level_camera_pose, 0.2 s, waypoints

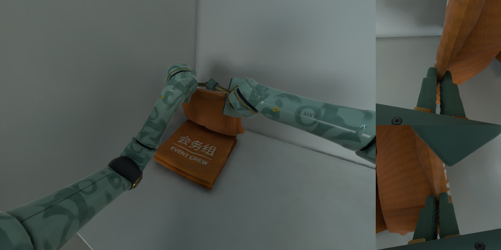R 147 232 496, 3 42 91, 22 -89 41, 5. L 6 227 574, 12 44 89, -23 88 -41, 7. Base. Head 20 36. Camera 507, 0 58 81, 100 0 0
R537558374503542591522411541005 L501557393512544589477588459007 B500500500 E500500

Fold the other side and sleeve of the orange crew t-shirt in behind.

R537558376503542591523412540004 L502557395512544589477588459007 B494498501
